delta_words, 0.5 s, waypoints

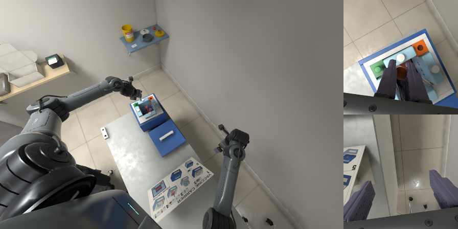R 315 781 153, -1 100 3, 78 -1 63, 94. L -247 770 518, 6 91 42, 99 -1 -13, 18. Base. Camera 1071, 0 91 42, 100 0 0

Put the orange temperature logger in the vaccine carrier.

R right 0 L right 67 down 22 away 56 cw 8 close 5 B500500500
